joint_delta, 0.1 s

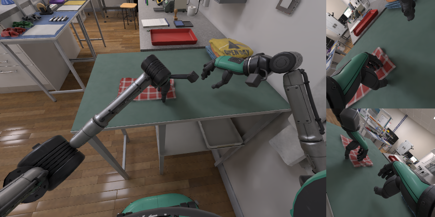R joints 14 37 9 120 64 -72 -18, 499 -251 988, 27 19 -94, 77 54 33, 36, tips 15 21 124, 21 72 125, 4 72 125, -13 73 121, -28 75 109. L joints 50 5 -53 95 14 -88 42, 518 -79 916, 2 -1 -100, -97 25 -2, 42, tips 15 -18 125, 21 -75 126, 4 -75 125, -13 -76 122, -27 -78 109. Torso joints 264. Base. Head -8 45. Camera 124 -12 1312, 62 -10 -78, -14 -99 1

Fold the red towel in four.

R501500500499500500499499t500500500i500500500m500500500r500500500l500500500 L498500498496498506500499t500500500i500500500m500501500r500500500l500501500 B500500500
